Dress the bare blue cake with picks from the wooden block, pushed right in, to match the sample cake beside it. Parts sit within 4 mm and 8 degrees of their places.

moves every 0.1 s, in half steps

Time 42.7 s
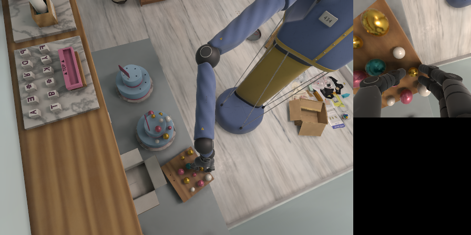C570 R560796272509597478600492504030t500473676i515525678m485526678e551688398

hold
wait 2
R503498502
Rt500503500i500497500m500496500
Rt500504500i500496500
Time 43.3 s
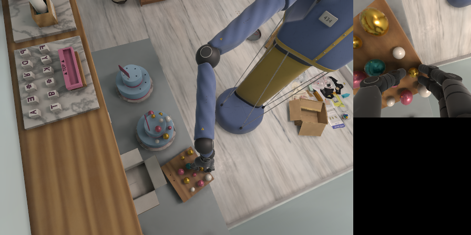C570 R560796272508597477600492504027t500474676i515524678m485524678e552688397

Rt500504500i500496500m500496500
Rt500504500i500496500m500496500
Rt500504500i500496500m500496500
Rt500504500i500496500m500496500
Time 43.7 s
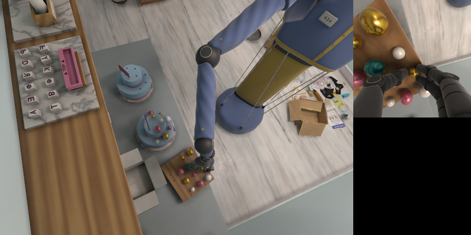C570 R560797272508597477600492504019t500478676i515520678m485520678e552688398

Rt500503499i500498499m500498499
Rt500510496i500493497m500493497
Rt500516493i500488495m500488495
Ri500489496m500489496
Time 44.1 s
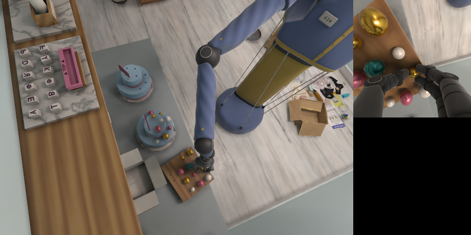C570 R560797272509597478600492504013t500482675i515518677m485517677e552688398

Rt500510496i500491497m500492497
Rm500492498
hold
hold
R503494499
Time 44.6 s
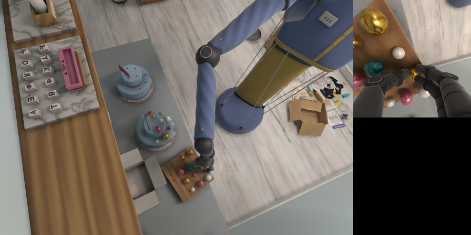C570 R560797272509597477600492504012t500482675i515517677m485517677e552688398

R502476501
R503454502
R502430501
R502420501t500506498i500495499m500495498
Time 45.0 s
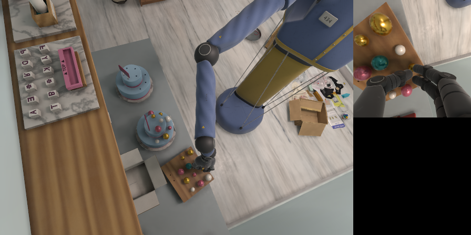C570 R560788272508597477600492504000t500491672i515510674m485510675e549685399

R498418511498500499500t500491505i500507504m500507503
R493424519497502498500
R491454518m500507503
R499482509501502498500
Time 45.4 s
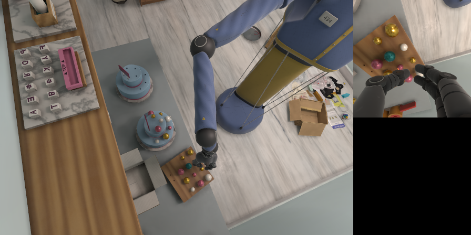C570 R558774275509596475600492503011t500483676i515516678m485516678e544679404

Ri500501500
R504498498
R502498497t500494500i500506500m500506500
R499502486498498499500t500491500i500509500m500509500
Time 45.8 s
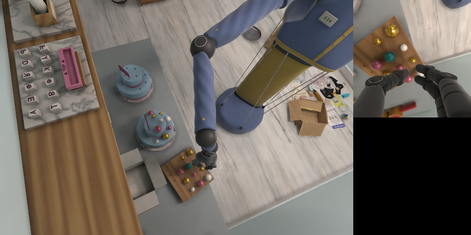C570 R558774274509597476600491502015t500481677i515518678m485518678e544679403

R500508474
R508512472497498501500
R517516480499498502500
R518524497503498502500
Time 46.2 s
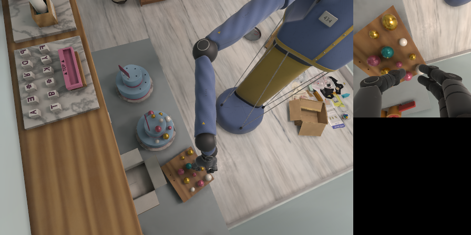C570 R559777270510596475599491504029t500473677i515525678m485525678e547680399

R514528511
R505526522502500504500
R497520524
R496510514
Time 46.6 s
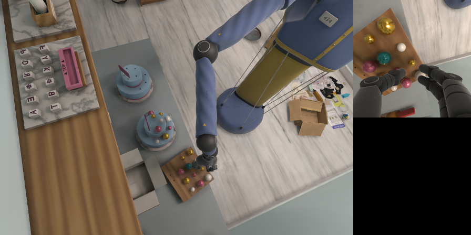C570 R560783273508597477600493504030t500473677i515526678m485525678e548683400

hold
hold
hold
hold
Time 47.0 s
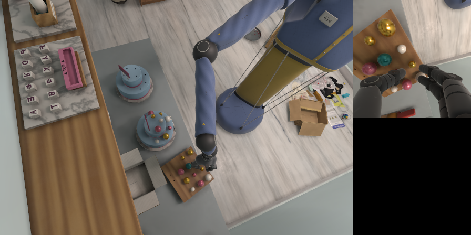C570 R559784273508597477600492504030t500473677i515526678m485525678e547683400

R503512502
R503528499
R504540498
R505538496500500500500
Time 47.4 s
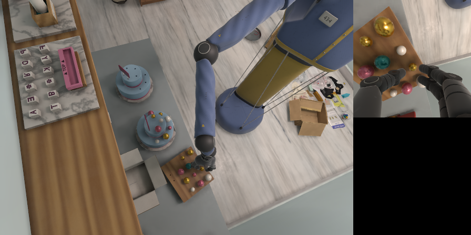C570 R559789273508597477600492504030t500473677i515526678m485525678e549685399

R508534495
R507524497
R503514499
R502508501
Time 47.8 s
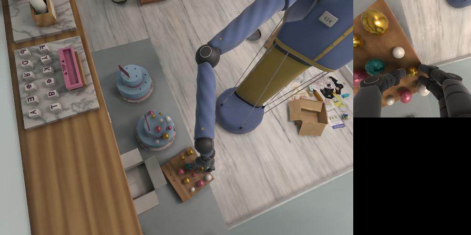C570 R560796272509597478600492504030t500473677i515526678m485525678e551688398

hold
hold
hold
R503498499
hold
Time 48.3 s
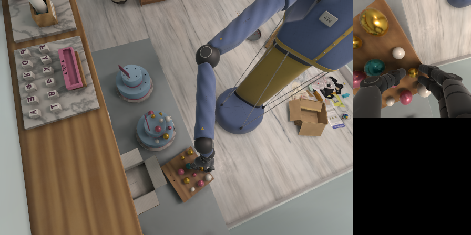C570 R560796272508597477600492504030t500473677i515526678m485525678e552688398

Rt500505500i500495500m500495500
hold
Rt500505500i500495500m500495500
Rt500505500i500495500m500495500
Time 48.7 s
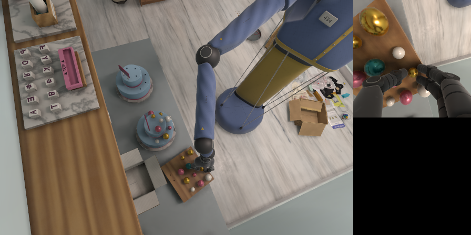C570 R560796272508597477600492504021t500478677i515521678m485521678e552688398

Rt500502499i500498499m500498499
Rt500508497i500493498m500494498
Rt500515494i500488496m500489496
Rt500518492i500486494m500487495
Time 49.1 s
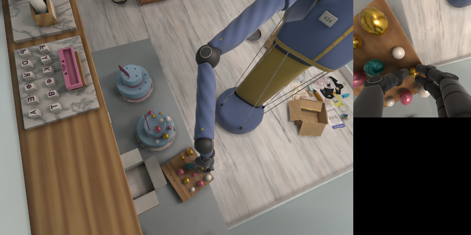C570 R560797272508597477600492504014t500481676i515518678m485517677e552688398

Ri500486495
Rt500516493i500485495m500488496
hold
hold
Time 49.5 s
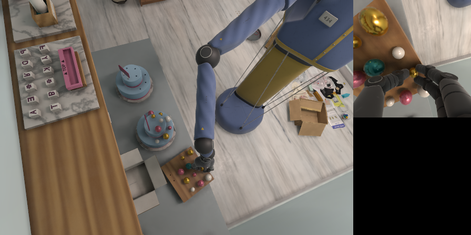C570 R560797272509597477600492504011t500483675i515517678m485515677e552688398

R502486501m500490496
R502466501
R502442501
R502424501
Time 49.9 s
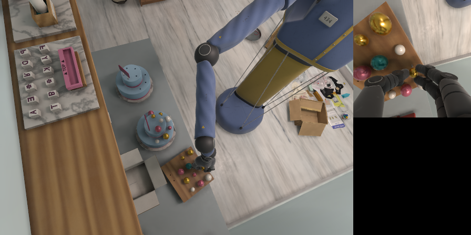C570 R560789272508597477600492504011t500483675i515517678m485515677e550686399

R501418506
R498426515498502499500
R489430533497506498500
R478428555493508496500
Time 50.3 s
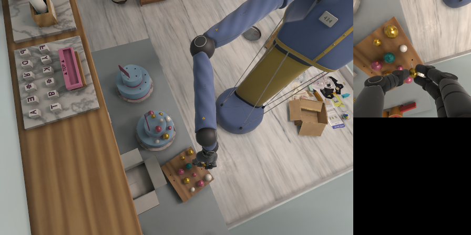C570 R558773277508596475600492501011t500483675i515517678m485515677e544681404

R469426573491510495500
R463428587491512495500
R459432594490514494500
R454438598491516492500e453484622
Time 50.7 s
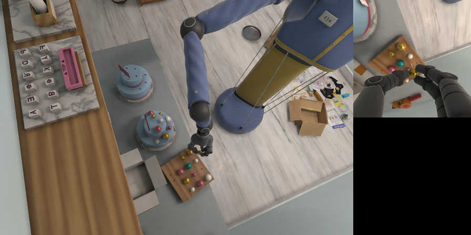C570 R550760292509594468599489494011t500483675i515517678m485515677e532678427

R449446602491516492500e459482628
R444454602491516495500e467484630
R437464602491518495500e475486628
R433476602493518496500e482484625
